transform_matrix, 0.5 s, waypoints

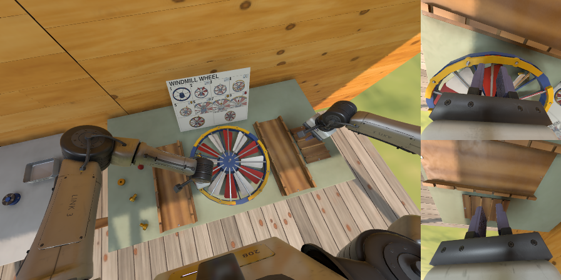R 356 -509 193, 0 1 -100, 95 32 0, 22. L 300 19 112, -2 17 -99, 99 10 0, 26. Base. Head -15 69. Camera 214 -14 801, 35 -9 -93, -26 -97 0
right matrix: -0.324 0.946 0.002 0.356 0.946 0.324 0.007 -0.509 0.006 0.004 -1.000 0.193; gripper: 0.022
left matrix: -0.102 0.995 -0.018 0.300 0.980 0.103 0.169 0.019 0.170 0.000 -0.985 0.112; gripper: 0.026
base: 0.000 0.000 0.000
head: -0.261 1.199

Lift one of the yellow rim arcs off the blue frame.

right matrix: -0.334 0.943 0.003 0.356 0.943 0.334 0.007 -0.508 0.005 0.005 -1.000 0.193
left matrix: 0.712 0.702 0.010 0.236 0.702 -0.712 0.019 0.001 0.020 -0.007 -1.000 0.112
